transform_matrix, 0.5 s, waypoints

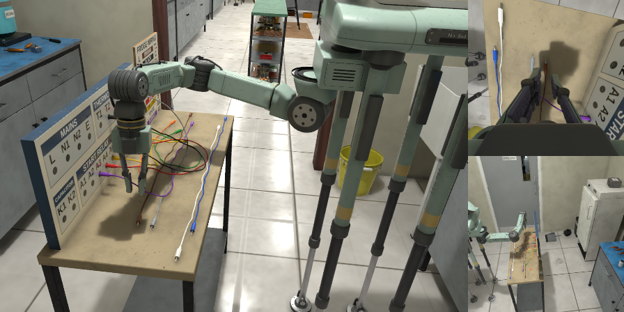R 657 283 890, -2 13 -99, 99 17 0, 18. Base. Camera 363 1019 1410, 6 -87 -49, -99 -10 4
matrix: -0.169 0.985 -0.022 0.657 0.976 0.170 0.133 0.283 0.135 0.001 -0.991 0.890; gripper: 0.018
base: 0.000 0.000 0.000

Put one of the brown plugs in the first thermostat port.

matrix: -0.150 0.989 -0.019 0.658 0.979 0.151 0.134 0.270 0.135 0.001 -0.991 0.825
